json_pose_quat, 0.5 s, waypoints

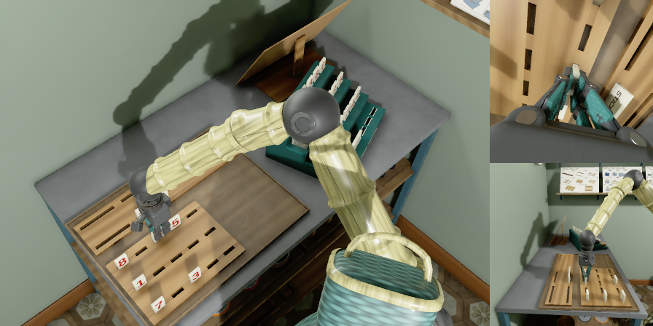R 708 124 54, 0 -1 -100, 98 20 0, 8. Base. Camera -47 294 1337, 52 -31 -80, -52 -85 0
{"arm": {"position": [0.708, 0.124, 0.054], "rotation": [0.002, 0.632, 0.775, -0.003], "gripper": 0.008}, "base": [0.000, 0.000, 0.000]}

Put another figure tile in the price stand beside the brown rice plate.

{"arm": {"position": [0.708, 0.081, 0.113], "rotation": [0.002, 0.627, 0.779, -0.002], "gripper": 0.000}}
